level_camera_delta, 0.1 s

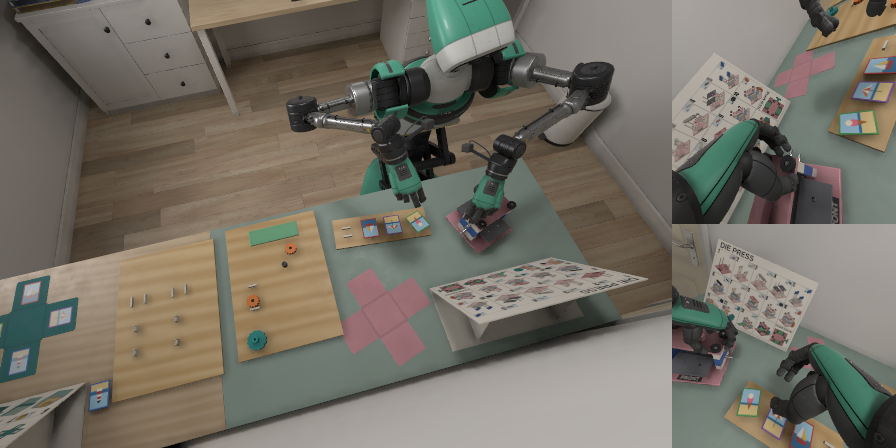R 201 809 484, 30 95 8, 25 1 -97, 31, tips 15 24 124, 24 70 126, 6 69 125, -10 41 65, -21 39 59. L 390 899 470, 0 100 -1, 38 1 92, 34, tips 15 -22 124, 24 -71 125, 6 -71 125, -10 -41 66, -21 -39 59. Base. Camera 1021, -3 90 43, 100 4 0

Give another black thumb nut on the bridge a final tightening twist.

R500500500500500500499t500500500i500500500m500500500r500500500l499500500 L501495501500500500499t500500500i500501500m500500500r500500499l500500500 B500500500
